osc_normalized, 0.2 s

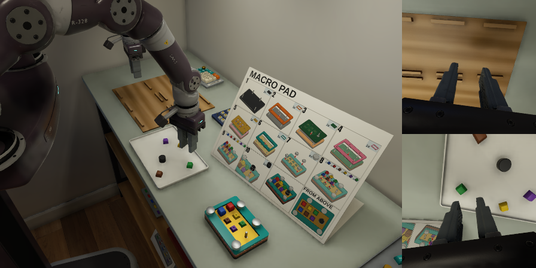R 467 15 75, -1 -1 -100, -60 80 0, 25. L 365 442 120, -1 -1 -100, -15 99 0, 36. Base. Camera 321 -674 683, 20 75 -63, 96 -27 -1

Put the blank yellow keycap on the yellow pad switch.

[-0.049, 0.261, -0.050, -0.002, -0.004, 0.132, 0.47, 0.000, 0.000, 0.000, 0.000, 0.000, 0.000, 0.24, 0.000, 0.000, 0.000]
